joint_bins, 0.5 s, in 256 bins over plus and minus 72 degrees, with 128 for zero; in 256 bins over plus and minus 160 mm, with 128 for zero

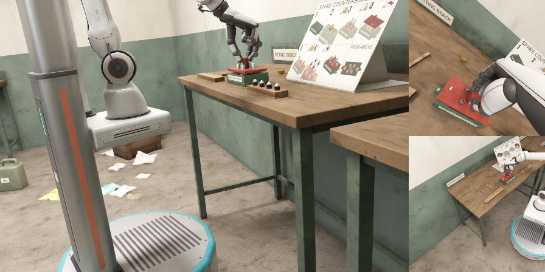R joints 25 -16 129 6 33 -27, 510 -160 962, 5 1 -100, 96 -28 5, 14, tips 21 48 176, 34 83 178, 9 83 177, -14 61 79, -31 59 72. Torso joints 400. Base. Camera -375 -1227 1058, 50 82 -28, 83 -55 -11

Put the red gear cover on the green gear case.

128 129 129 130 125 127 28 126 114 132 130 136 130 128 134 130 128 128 128 128 128 128 128 128 128 128
